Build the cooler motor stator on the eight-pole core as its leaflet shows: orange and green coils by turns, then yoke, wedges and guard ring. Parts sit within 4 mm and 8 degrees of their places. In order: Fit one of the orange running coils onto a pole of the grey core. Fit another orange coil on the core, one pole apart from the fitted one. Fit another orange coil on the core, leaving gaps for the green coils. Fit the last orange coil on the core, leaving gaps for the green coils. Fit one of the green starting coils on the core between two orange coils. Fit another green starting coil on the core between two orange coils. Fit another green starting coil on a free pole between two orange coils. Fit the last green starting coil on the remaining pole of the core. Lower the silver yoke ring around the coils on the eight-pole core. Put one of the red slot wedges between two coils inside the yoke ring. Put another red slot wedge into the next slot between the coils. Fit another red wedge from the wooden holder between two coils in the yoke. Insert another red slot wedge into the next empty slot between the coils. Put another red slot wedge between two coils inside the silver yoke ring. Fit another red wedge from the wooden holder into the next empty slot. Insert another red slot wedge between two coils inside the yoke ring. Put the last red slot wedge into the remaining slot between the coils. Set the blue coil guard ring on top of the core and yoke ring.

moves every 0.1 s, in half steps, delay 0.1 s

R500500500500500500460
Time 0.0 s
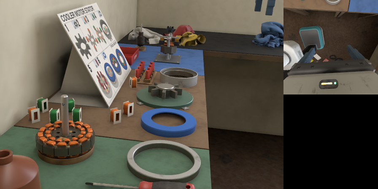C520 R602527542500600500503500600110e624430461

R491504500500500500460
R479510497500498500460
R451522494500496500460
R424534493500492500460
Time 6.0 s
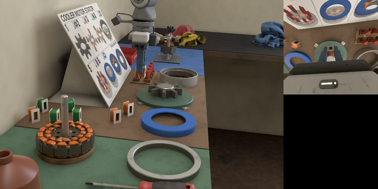C520 R500576510500600500518500598022e564462473

R503556495
R500546500
R500528500
R500512500
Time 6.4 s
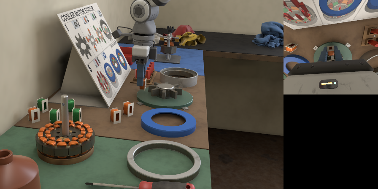C520 R501586508500600500518500598022e561466475

hold
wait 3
R502500501
R504502500
R508504502
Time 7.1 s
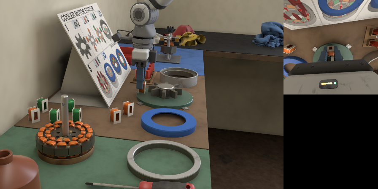C520 R501587508500600500517500598022e561466475

R511506501
R511506501
R512504500
R512502500
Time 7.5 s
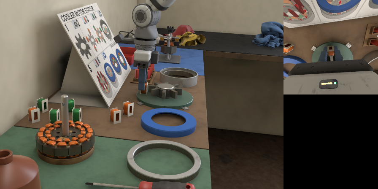C520 R503588509500600500518500598022e562466475

R513504498
R513502498
R514502496
R513502498
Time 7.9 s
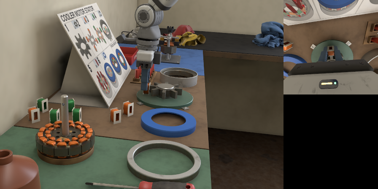C520 R505588508500600500518500598022e563464475

R514502499
R514502499
R514502499
R513502498
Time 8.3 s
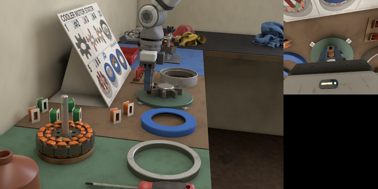C520 R507588508500600500517500598022e564463475

R511502497
R508504498498500499510
R504504500499500497505
hold
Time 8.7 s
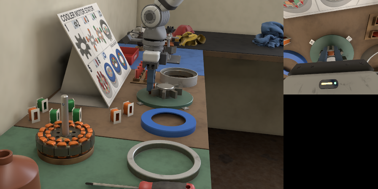C520 R509588507500600499517500598027e564463475

R500498500
hold
hold
hold
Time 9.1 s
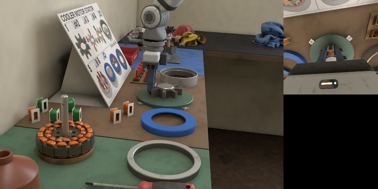C520 R509588507501600500517500598027e564463475

hold
R499492502
R497482501
R497468501
R496460498500500500513
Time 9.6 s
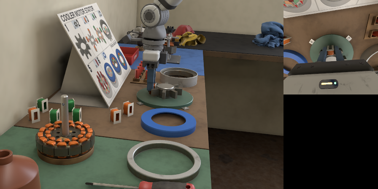C520 R509586508501600500517500598027e565461474

R490454493
R478456481499502502500
R455472457497512505500
R433488431493522508500
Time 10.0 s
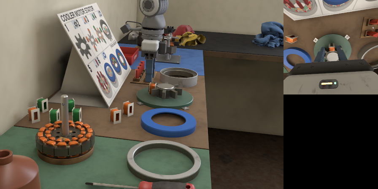C520 R506578505500600500518500598040e567458471

R416500416491526509500
R408502409492526511500
R407504408492526511500
R407504408492526511500
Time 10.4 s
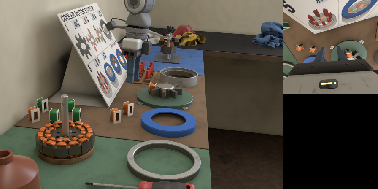C520 R489578489493600495535507593040e560462463

R407502411493526512500
R406502413492528514500
R402502417492528514500
R396502423495528513500
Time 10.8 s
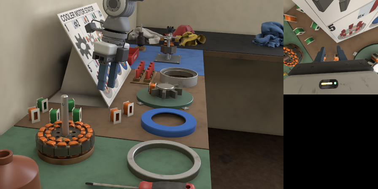C520 R471578471484598492552515584040e552468455

R390502434496526511500
R388500439496524511500
R391500450495524513500
R400502457498522512500
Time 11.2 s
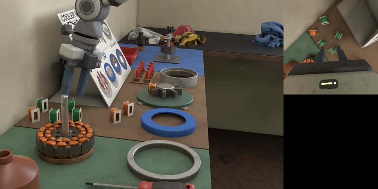C520 R449578457476597493564521574040e543480449

R431506472500516509500
R460508485499510506500
R484506496
hold
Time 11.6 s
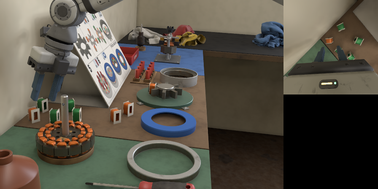C520 R436580452470595495571526566040e539488446

hold
hold
hold
hold
R495514502510502507500
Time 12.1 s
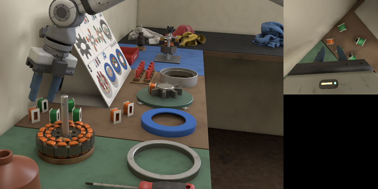C520 R436580452469595495570526566040e539488446

R490528501516506516500
R485540499518506517500
R481540501515504515500
R482540504509502509500
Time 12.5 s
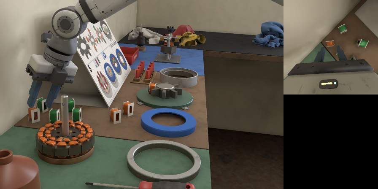C520 R433586452461592505570526567040e538490443

R485534503
R492518502
R499512502500500500474
hold
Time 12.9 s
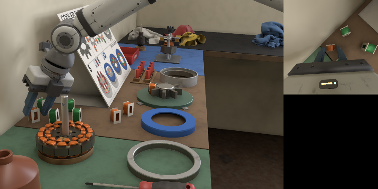C520 R431590453458591508570526567040e537493443

hold
R498502499
hold
hold
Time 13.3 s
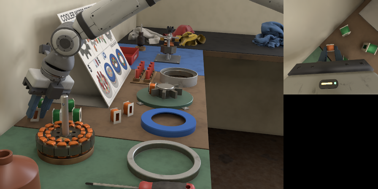C520 R431591453458591508570526567022e537494443

hold
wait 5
R500484500
R500468500
R502442501
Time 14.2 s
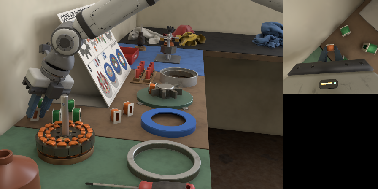C520 R431590453458591508570526567022e537492443

R504430500
R511428504
R525440509501502498500
R541462518502512496500
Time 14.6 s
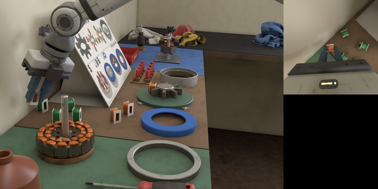C520 R432577453458591508570526567022e541483443

R556482523503522495500
R579496531506530494500
R599498540507532492500
R612496545505534491500
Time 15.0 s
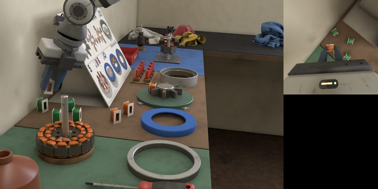C520 R445573458463592516580522556022e548471443

R616496547504536489500
R616498547504538489500
R617498545504538489500
R618496546504536489500
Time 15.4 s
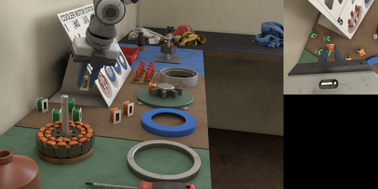C520 R468573468474593527592515535022e557460445

R618496546504536489500
R617498545503536490500
R618498543501536489500
R618498543500536488500
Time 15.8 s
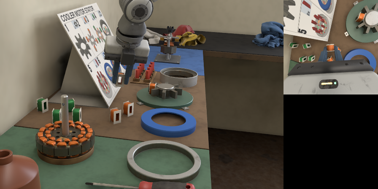C520 R491572476488594533599508512022e565452447

R612498541500536488500
R594498533500532488500
R569502524500528491500
R548518517
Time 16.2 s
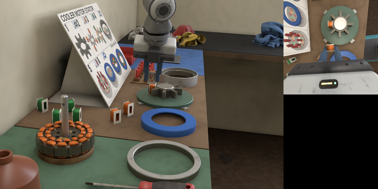C520 R512572484503594534599501489022e571448450

R533538511
R519558506
R505568503
R500558500
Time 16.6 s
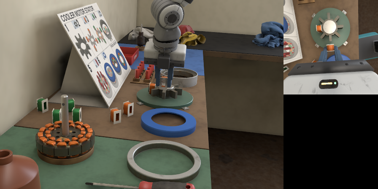C520 R518580486506594534599500484022e567452453

R498538499500502500500
hold
R500504500500500500500
hold
